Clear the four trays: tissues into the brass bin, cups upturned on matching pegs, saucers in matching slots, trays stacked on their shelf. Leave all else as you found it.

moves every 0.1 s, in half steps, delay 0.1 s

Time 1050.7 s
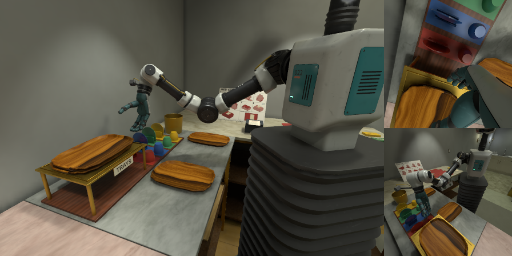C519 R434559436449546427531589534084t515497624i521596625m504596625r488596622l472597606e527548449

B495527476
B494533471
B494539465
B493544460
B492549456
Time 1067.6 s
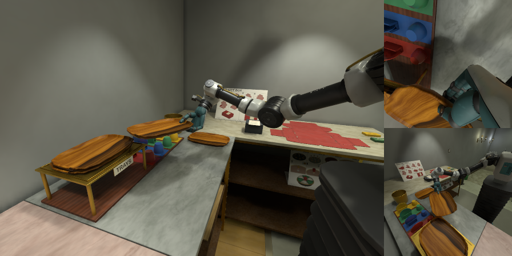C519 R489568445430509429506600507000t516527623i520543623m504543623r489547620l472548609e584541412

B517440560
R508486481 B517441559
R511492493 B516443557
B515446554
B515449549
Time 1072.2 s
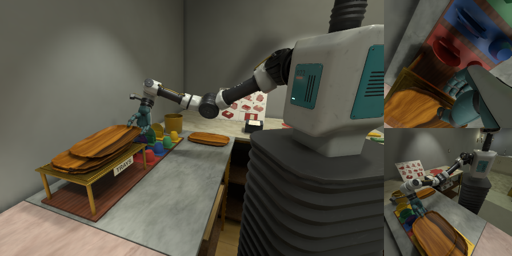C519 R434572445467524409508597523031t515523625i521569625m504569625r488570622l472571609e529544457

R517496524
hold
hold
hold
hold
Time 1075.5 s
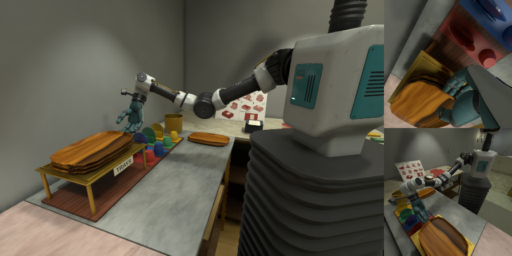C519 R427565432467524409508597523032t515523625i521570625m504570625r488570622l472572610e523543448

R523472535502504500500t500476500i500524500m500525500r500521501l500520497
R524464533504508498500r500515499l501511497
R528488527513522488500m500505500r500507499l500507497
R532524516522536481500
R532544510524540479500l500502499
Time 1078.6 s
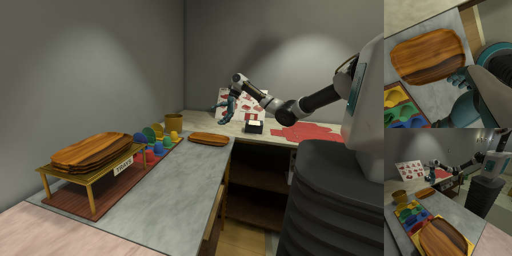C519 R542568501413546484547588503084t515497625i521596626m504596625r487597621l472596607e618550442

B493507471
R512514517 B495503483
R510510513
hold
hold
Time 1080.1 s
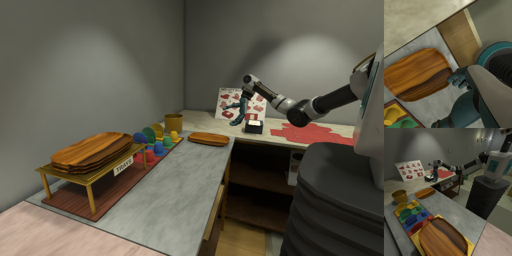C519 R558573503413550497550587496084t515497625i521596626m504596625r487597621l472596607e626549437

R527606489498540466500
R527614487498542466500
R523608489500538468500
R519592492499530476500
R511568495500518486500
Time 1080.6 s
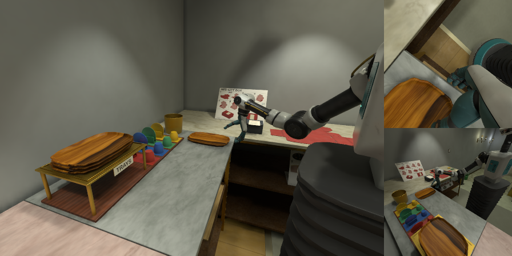C519 R564600501433571522567570476084t515497625i521596626m504596625r487597621l472596607e619559427

R510540497501508494500
R506518499500504498500
hold
hold
hold
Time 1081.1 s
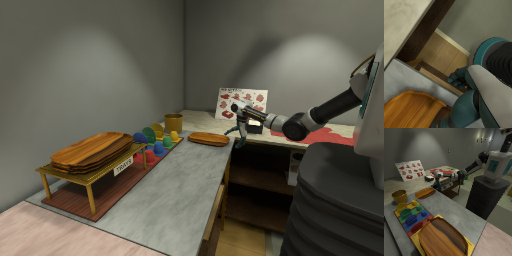C519 R565607501438574526568567471084t515497625i521596626m504596625r487597621l472596607e616560425

hold
hold
R504502501
R506504503
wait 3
R502524498
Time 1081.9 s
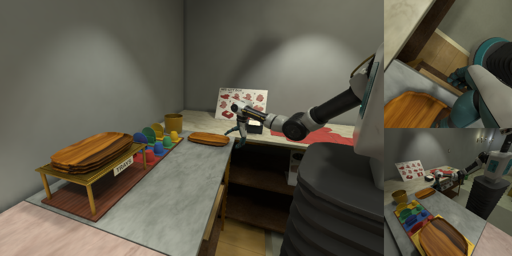C519 R566607501438574526568567471084t515497625i521596626m504596625r487597621l472596607e616560425

R500546498
R501556496
R504546498
R511530495
R519516494
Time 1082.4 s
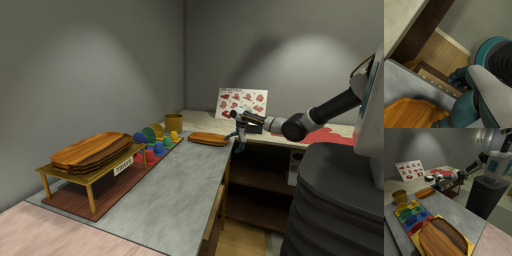C519 R565616501438574526568567471084t515497625i521596626m504596625r487597621l472596607e615561424

R527506491
R533504488
R540502485
R546502482
R550502480500498500500t500502500
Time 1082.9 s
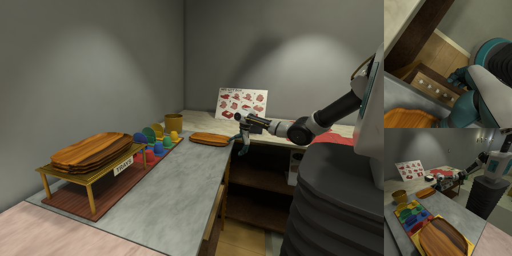C519 R571618499438574526568567471085t515496624i521596626m504596625r487597621l472596607e622565422

R552502481
R548502482
R544502482
R534504486
R523504491
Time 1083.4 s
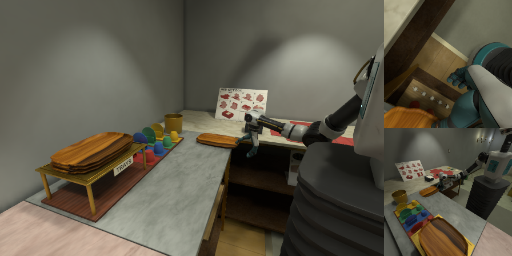C519 R583618494438574525569567472084t515497624i521596626m504596625r487597621l472596607e637569419

Rt499502500
R506502499
hold
hold
hold
hold
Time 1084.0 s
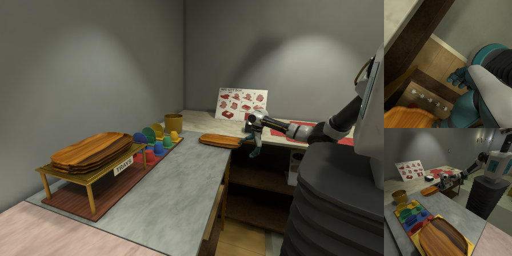C519 R586618493438574525569567472084t514497624i521596626m504596625r487597621l472596607e641569418

R504504500t500502501
hold
hold
Rt501502500
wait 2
R502502502503500506500t501500500i500496500m500495500r500494500l500495502
R498502502503500512500t500499500
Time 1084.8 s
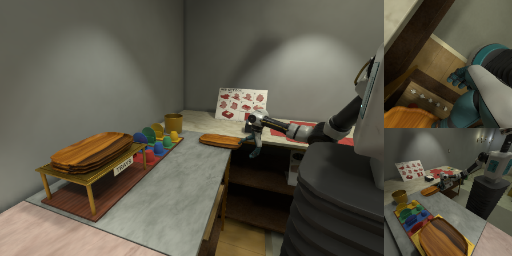C519 R586618493438574525569567472084t515497624i521596626m504596625r487597621l472595607e641569418

R495500505509500523500i500496500m500495500r500494500l500495502
R491496507514500532500i500496500m500495500r500494500l500495501
R489496507517502538500i500496500m500495500r500495500l500496500
R487496508517500542500i500496500m500495500r500495500l500497500
R485498508517500542500i500496500m500495500r500495500l500496500
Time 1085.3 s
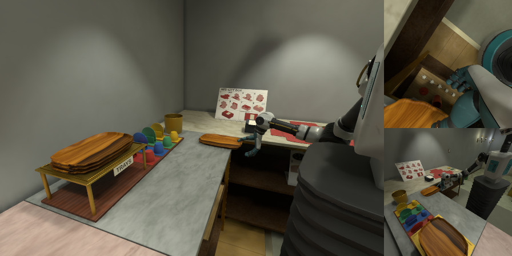C519 R582617494423554532550584479077t515496624i521589626m504587625r488586621l473586609e651569417

R485498508517500542500i500496500m500495500r500495500l500495500
R485498508515500540500i500496500m500495500r500495500
R485500508515498540500i500496500m500495500r500495500l500496500
R485500508515498536500i500496500m500495500r500495500l500496500
R489500505514500531500i500495500m500495500r500495500l500496500
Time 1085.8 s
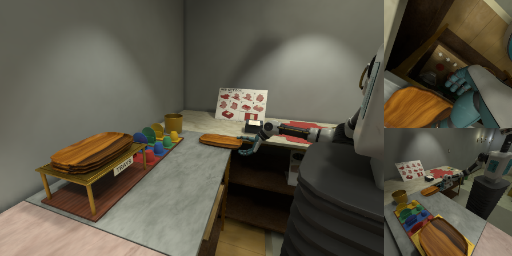C519 R577615496409519537518598492069t515496624i521582626m504579625r488578621l473579609e661568414

R493500505509500521500i500495500m500495500r500495500l500496500
R498502502506500513500i500495500m500495500r500495500l500496500
R500502502503500508500i500495500m500495500r500495500l500496500
Ri500494500m500495500r500495500l500496500
Ri500494500m500495500r500495500l500495500
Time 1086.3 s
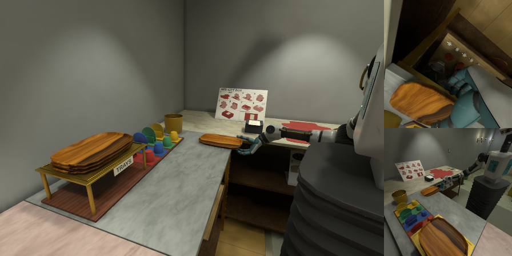C519 R575613497408504538503600499061t515496624i521574626m504571625r488570621l472573609e663568412

Ri500494500m500495500r500495500l500495500
Ri500494500m500495500r500495500l500495500
R502502502i500494500m500495500r500495500l500495500
Ri500494500m500495500r500495500l500494500
Ri500494500m500495500r500495500l500494500
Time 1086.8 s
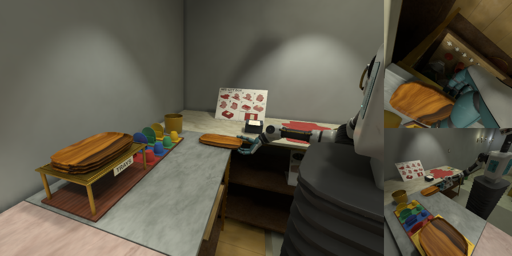C519 R575613497408504538503600498052t515496624i521564626m504563625r488562621l472564609e663568412

Ri500494500m500495500r500495500l500494500
Ri500494500m500495500r500495500l500494500
Ri500494500m500494500r500495500l500494500
Ri500493500m500494500r500499500
Rt500501500m500497499r500499500l501496500
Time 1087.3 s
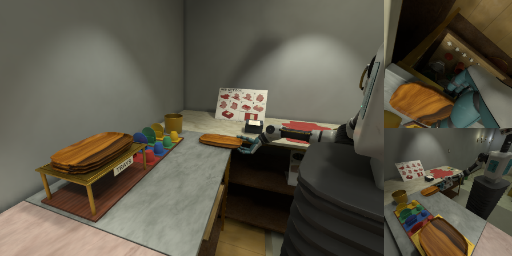C519 R575614497408504538503600498044t515496624i521555626m504555626r488555622l472555610e662568412

Rt500509501i500495497r500499499
Rt501522501i499491495m500496497r500497499
Rt501533499i499486492m501494496r500496499
Rt501529497i499488493m501494496
Rt502526493i499488495m501490498r501498499l500497500
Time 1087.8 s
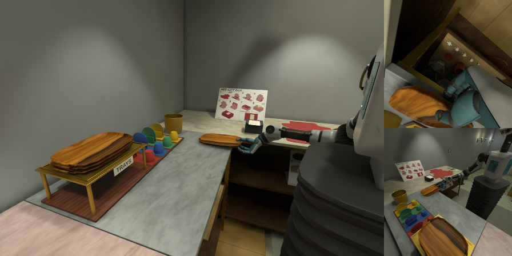C519 R575614497408504538503600498008t516523625i520544621m505548622r488552621l473552610e662568412

Rt502522492i499484494m500490499r501498499
Rt501518493i499481492m500491498
Rt501518493i498481489m499491495
Rt501521493i497483490m499492496
hold
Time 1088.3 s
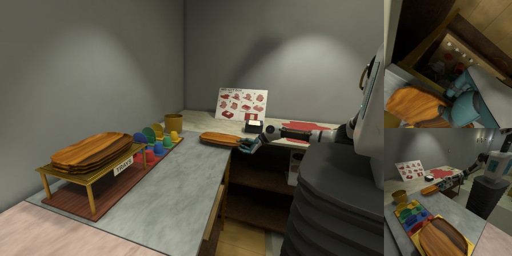C519 R575614497408504538504600498001t516527623i520543623m504543623r488549620l473549610e662568412

R502500502
hold
hold
hold
R502496500
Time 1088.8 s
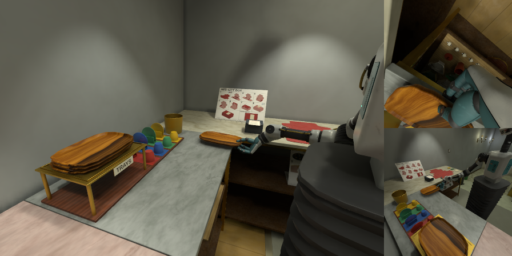C519 R575613497408504538504600498001t516527623i521543623m504543624r488549620l473549610e662568412

R502486500i497483490m501492494
R504472500
R504456501
R505438505502496502500
R505422509502490502500
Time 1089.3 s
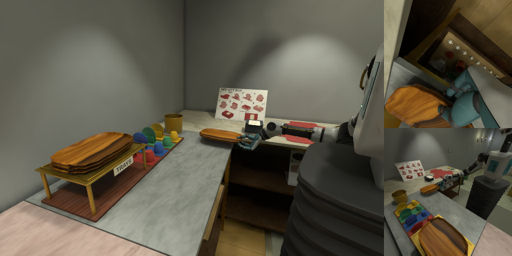C519 R574606497408504538504600498001t516527623i521543623m504543623r488549620l473549610e665567413

R509406521500476500500
R510396531500464498500
R511390539502454498500
R511390541502452498500t501521494i497482490m501491494
R511392541502452498500
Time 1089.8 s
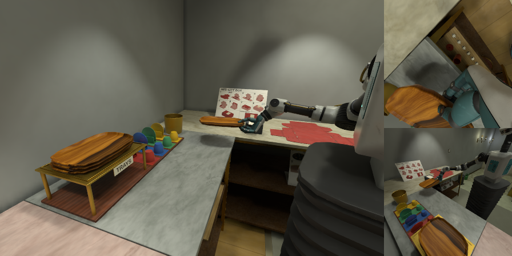C519 R576581503401507512507600500001t516527623i521543623m504543623r488549620l473549610e671550428

R511400537502454498500
R509422525502464498500
R506450515500476500500
R505478507500490500500
Rt501521494m501490493
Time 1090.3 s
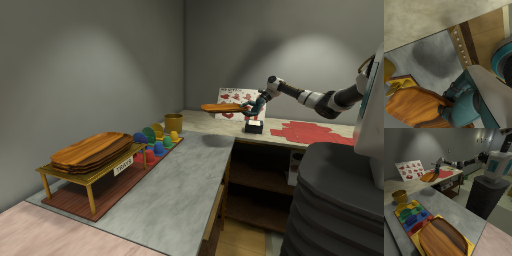C519 R577562509402509482509600504001t516527623i521542623m505543623r488549620l473549610e657541440

R504502500
hold
hold
B500499502
B501497508
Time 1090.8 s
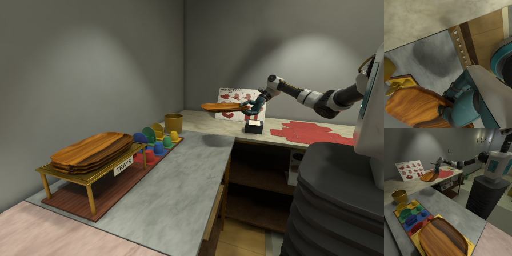C519 R577561509402510482509599504001t516527623i521542623m505543623r488549620l473549610e656540441

B502494518
Ri497482489m501489492 B504491528
B505487536
B505484544
B505482552
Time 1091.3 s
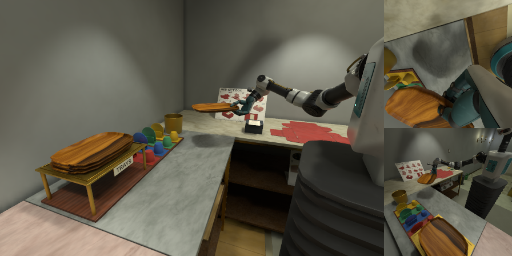C519 R561562510404510473509600504001t516527623i520542623m505542623r488549620l473549610e648540448

B507479559
B509477566
B510477571
R502494488 B511476576
R505494491500500502500 B512474580
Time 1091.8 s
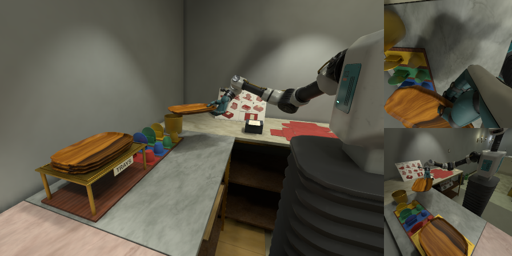C519 R523562505414510450508600506001t516526623i520542623m505542623r488549620l473549610e627540465

B513473581
R510498501t501521494i497481488m501488491 B512473580
B512473581
B511474579
R510494497 B511475575
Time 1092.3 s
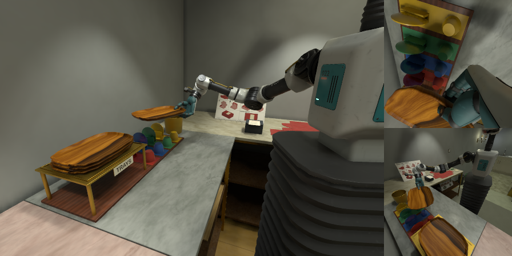C519 R478562486433509426505600508001t516526623i520542622m505542622r488549620l473549610e590540480

B510476572
B509477569
B508479562
B508481556
B507484548
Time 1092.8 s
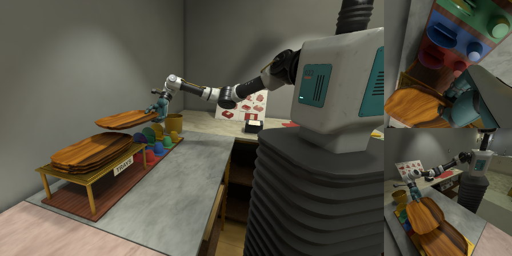C519 R446562459455510411503600509001t516526623i520542622m505542622r488549620l473549610e555540482

B505487541
R508496499i497481488m501488490 B503490532
B502493522
B501496513
hold
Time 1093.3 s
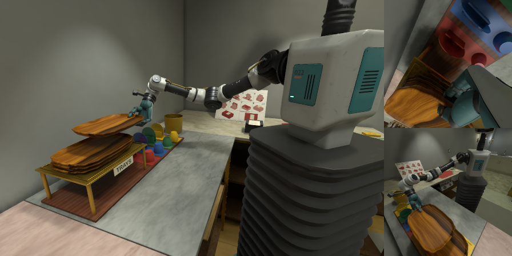C519 R433562444466510406502600509000t516526623i520541622m505542622r488549620l473549610e536540480

hold
hold
hold
R506498503498502502500
hold
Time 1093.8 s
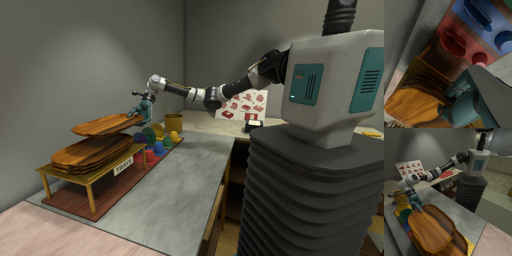C519 R433562444466510406502600509000t516526623i520541622m505542622r488549620l473549610e535540479

hold
hold
R505504495500500502500
R500514486
R495528476502498502500
R495536474502496502500
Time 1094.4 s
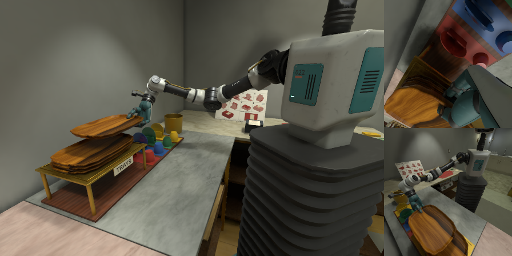C519 R433563443466510406502600510000t516526623i520541622m505541621r488549620l473549610e535541478

R498536482i497480487
R503532492500500502500
R508520499
R508512503
hold
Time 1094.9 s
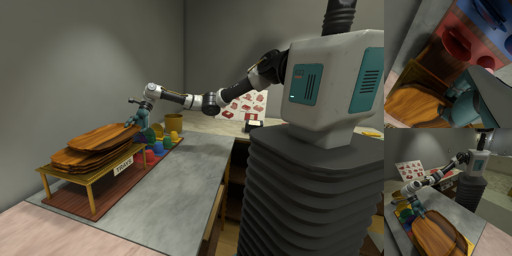C519 R431572438469511406501599511000t516526623i520541622m505541621r488549620l473549610e532546472

hold
hold
hold
hold
R508496499
R510494497
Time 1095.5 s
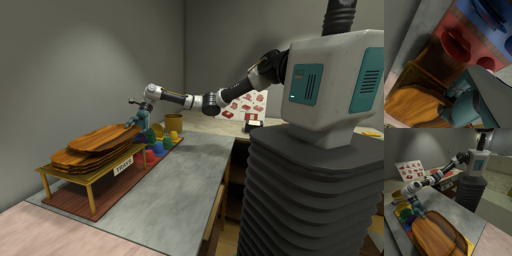C519 R431573439469511406501599511000t516526623i520541622m505541621r488549620l473549610e532546471

hold
hold
hold
R506496503502502500500t500514497i498487493m501493495
R506494501t500502500i500498499m500499499
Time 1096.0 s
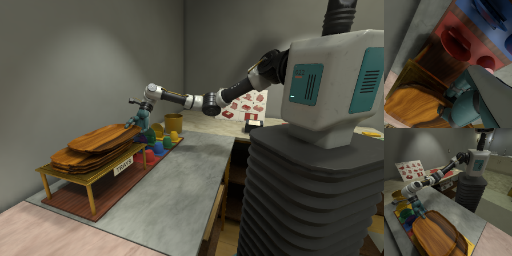C519 R431573438468511406501599512001t516526623i520541622m505541621r488549620l473549610e533546472

R506490501504502500500t500498500i500501501m500502500r500502500l500502500
R508488501504502500500t500497500i500503501m500503500r500504500l500504500
R508486501506502497500t500494500i500510501m500512501r500509500l500508500
R506488503508502497500t499490500i501525501m500522503r500513501l499522500
R506486501508502497500t499496500i500522501m500517502r500511501l500518500
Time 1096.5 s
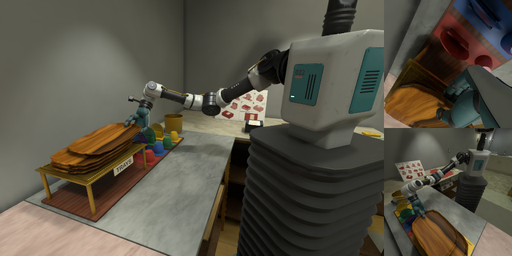C519 R431571438468516407504599516015t516520624i521549624m504551622r488556620l473555610e532546472

R506488501508504497500t499503500i500516501m500514502r499511502
R508488503508504497500t499508501l501504499
R509488509506502497500t500507501i500502501
R514490518504502498500l500501500
R518494530504502500500t500502500
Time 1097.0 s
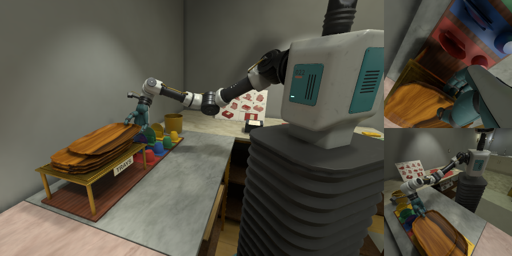C519 R432568439467523408507597522031t515523625i521569625m504569625r488569622l473572609e531545471

R521496542
R522496548
R521496540
R517498526
R512498513
